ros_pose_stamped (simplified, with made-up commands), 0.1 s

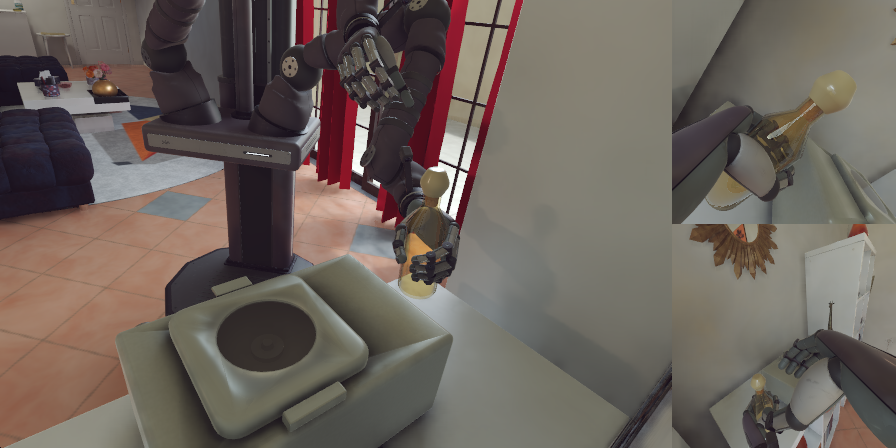R 507 458 332, 44 60 -67, 89 -40 22, 60, tips 15 5 139, 21 80 141, 4 80 141, -12 80 136, -28 82 121. L 658 506 133, 89 -41 -19, -43 -90 -2, 7, tips 12 -32 135, 21 -55 137, 4 -54 137, -12 -57 136, -27 -70 120. Camera 1151 447 447, -87 -9 -48, -15 99 8
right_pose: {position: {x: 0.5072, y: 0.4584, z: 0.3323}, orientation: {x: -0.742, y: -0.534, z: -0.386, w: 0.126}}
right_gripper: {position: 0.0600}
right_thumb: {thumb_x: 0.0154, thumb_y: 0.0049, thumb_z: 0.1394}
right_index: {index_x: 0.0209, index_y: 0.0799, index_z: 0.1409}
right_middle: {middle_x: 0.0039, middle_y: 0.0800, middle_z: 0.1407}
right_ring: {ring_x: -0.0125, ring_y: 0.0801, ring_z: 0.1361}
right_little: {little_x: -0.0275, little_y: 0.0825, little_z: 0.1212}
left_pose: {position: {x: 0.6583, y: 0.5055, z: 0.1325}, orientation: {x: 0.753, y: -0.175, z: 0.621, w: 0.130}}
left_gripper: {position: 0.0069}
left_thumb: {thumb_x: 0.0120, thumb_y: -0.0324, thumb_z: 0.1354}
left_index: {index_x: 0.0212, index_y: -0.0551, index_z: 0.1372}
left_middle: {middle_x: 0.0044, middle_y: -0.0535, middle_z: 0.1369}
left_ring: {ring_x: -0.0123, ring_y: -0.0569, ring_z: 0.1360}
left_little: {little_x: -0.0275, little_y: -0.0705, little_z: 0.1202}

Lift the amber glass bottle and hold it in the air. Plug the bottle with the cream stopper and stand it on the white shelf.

right_pose: {position: {x: 0.4577, y: 0.4576, z: 0.3468}, orientation: {x: -0.743, y: -0.534, z: -0.384, w: 0.126}}
right_gripper: {position: 0.0606}
right_thumb: {thumb_x: 0.0154, thumb_y: 0.0046, thumb_z: 0.1394}
right_index: {index_x: 0.0210, index_y: 0.0796, index_z: 0.1409}
right_middle: {middle_x: 0.0038, middle_y: 0.0805, middle_z: 0.1409}
right_ring: {ring_x: -0.0125, ring_y: 0.0799, ring_z: 0.1361}
right_little: {little_x: -0.0275, little_y: 0.0819, little_z: 0.1209}
left_pose: {position: {x: 0.6729, y: 0.5260, z: 0.1053}, orientation: {x: 0.766, y: -0.123, z: 0.625, w: 0.086}}
left_gripper: {position: 0.0000}
left_thumb: {thumb_x: 0.0158, thumb_y: -0.0541, thumb_z: 0.1286}
left_index: {index_x: 0.0199, index_y: -0.0443, index_z: 0.1343}
left_middle: {middle_x: 0.0044, middle_y: -0.0534, middle_z: 0.1370}
left_ring: {ring_x: -0.0123, ring_y: -0.0573, ring_z: 0.1360}
left_little: {little_x: -0.0274, little_y: -0.0682, little_z: 0.1200}
